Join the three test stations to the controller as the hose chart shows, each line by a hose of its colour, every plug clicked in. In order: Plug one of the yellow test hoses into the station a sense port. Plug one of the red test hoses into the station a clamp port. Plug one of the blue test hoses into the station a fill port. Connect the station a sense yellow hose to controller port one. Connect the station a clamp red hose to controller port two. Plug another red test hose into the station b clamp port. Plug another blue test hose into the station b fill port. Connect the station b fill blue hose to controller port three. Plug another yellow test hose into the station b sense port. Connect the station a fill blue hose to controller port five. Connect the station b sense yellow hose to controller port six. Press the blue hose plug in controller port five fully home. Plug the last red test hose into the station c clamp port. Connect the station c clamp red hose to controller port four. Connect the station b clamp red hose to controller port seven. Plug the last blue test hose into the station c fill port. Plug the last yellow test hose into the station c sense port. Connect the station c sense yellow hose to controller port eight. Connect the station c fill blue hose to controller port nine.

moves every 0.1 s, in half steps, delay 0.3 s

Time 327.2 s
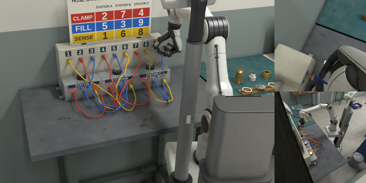C529 R532689694432573509572563528001t525551654i526582657m509565589r486562579l469560572e576612574

R493496514t501508497i502491495
R490496516500502500500t501510496i502490494
R489494518t502512495i502488494
R489494518t503514494i503486493
R489494515t504516493i503484492
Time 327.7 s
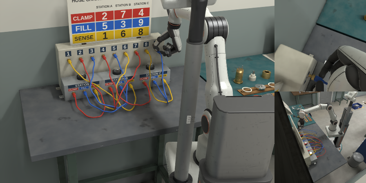C529 R532689696432573509572563528000t525552653i526582656m509565589r486562579l469560572e575613576

R489494512t505518491i504482490
Rt504520490i504480489
Rt504519490
Ri500479487
hold
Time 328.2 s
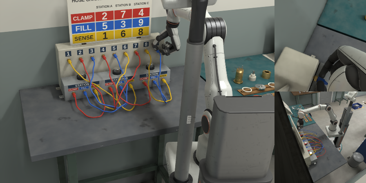C529 R531689698432573510573564526000t523553653i527582657m509565589r486562579l469560572e574615579

hold
R497494500
R503498492
R506498489
hold
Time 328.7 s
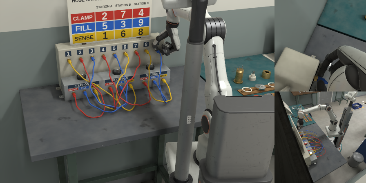C529 R531689699432573510573564526000t522554653i530583657m509565589r486562579l469560572e574615579

R500498497500498500500
R495496504
R495496507
hold
R498498501
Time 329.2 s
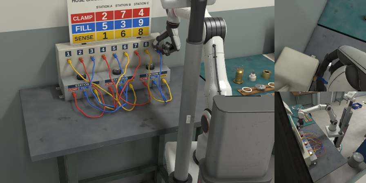C529 R531689698432573509572564527000t524554654i531583657m509565589r486562579l469560572e574615578

R500498497t503517491
R502498496t501508496i499491495
Rt499500500i499500500l500500501
Rt500499500i500501500l500500501
Rt500498500i501502500l501500500
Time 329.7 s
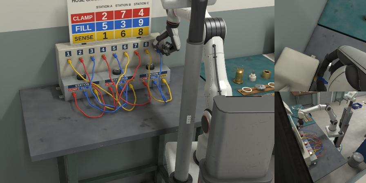C529 R531689699432573509572564527000t523554654i530583657m509565589r486562579l469560572e574615579

Rt500498500i501502500l501500500
Rt500496500i501504500
Rt500494501i497505500m500498507r500497506l501497504
Rt501495501i497502500m500497510r500498505l502495505
Ri496500499m500498511r500497509l501498505
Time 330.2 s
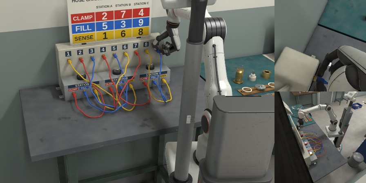C529 R531689699432573509572564527003t523551654i531585657m509565589r486562579l469560572e574615578

Ri497499499m500500508r500499506l500499503
Rm500500506r500499503l500500503
Rr500500503l500501505
Rr500500503l500501504
Rr500500503l501500502
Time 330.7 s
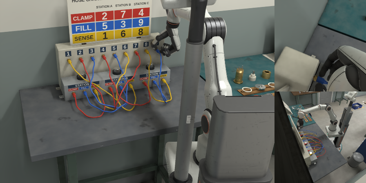C529 R531689699432573509572564527008t524545655i526588657m509562602r486558589l469556578e574615578

Rr500500503l501499502
R505500490
R511502479501502502500r500499502
R514502474501504502500l500500501
R512502474
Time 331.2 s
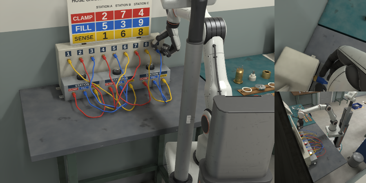C529 R531689698432573509572564527008t524545655i525588656m509561605r486558593l470556583e574615578

R507502481500502500500
hold
hold
Rt501501500i500499500
Rt500505500i500495500
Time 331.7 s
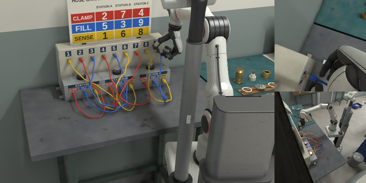C529 R533690693432572511572564526008t524545655i525588656m509561605r486557594l469556585e576612572

Rt500505500
Rt500504500i500495500
Rt500503500i500495500
Ri501495500
Rt500503500i501495500m499500501
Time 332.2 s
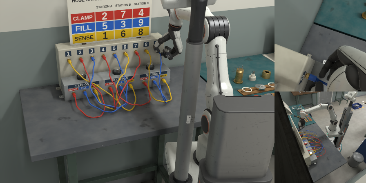C529 R533690693432572511572564526001t524550655i525584657m509561605r486557594l469556585e576612572

Rt500504500i501495500
Rt500504500i500495500
Rt500505499i500495499
Rt500502498i500497498
Rt501508496i502492496m500501497r500501497l501500497
Rt501511494i502490494m500500495r500500496l501501496
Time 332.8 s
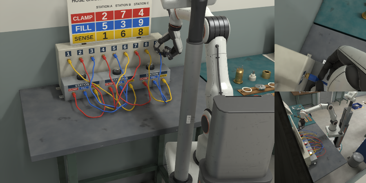C529 R533690693432572511572564526000t524553656i526577658m509561605r486557594l469556585e576612572

R498496504t501510495r500500496
R493494514503498500500m500500495r500500496l501501496
R490494519t501511495i502490495m500500496r500500496
R489494521t502513494i502488493m500500496r500500496l501501497
R489494518t504515493i503486492m500500496r500501496l500501497
Rt505516492i504484491m500500496r500501496l500501497
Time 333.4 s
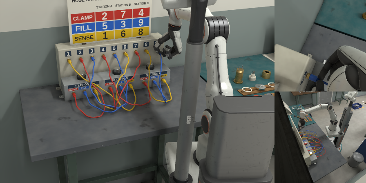C529 R532690694432572511572564527000t524554655i526576657m509562599r486557588l470557579e576612573

Rt505518491i504482489m500500496r499501496l500501497
Rt506519490i504480488m500501496r499501496l500501497
hold
Rm500502498r500502498l500501498
R497496505
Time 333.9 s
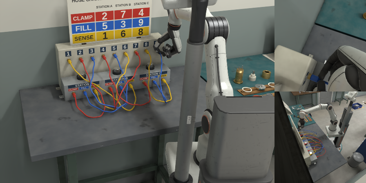C529 R532690695432572512572564526000t521555654i526577657m509562592r486558582l470559574e575613575

R505498493
R506500489500498500500t506518491m500500499r499502499
hold
R500498497
R497496503
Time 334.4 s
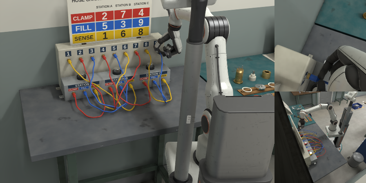C529 R533690694432572512572564527000t521556654i527575657m509564589r486560580l469560572e576612573

R495496504
hold
R498496501
R500498500
R502498499t505514493i502486491m500500502r500500502l501499502
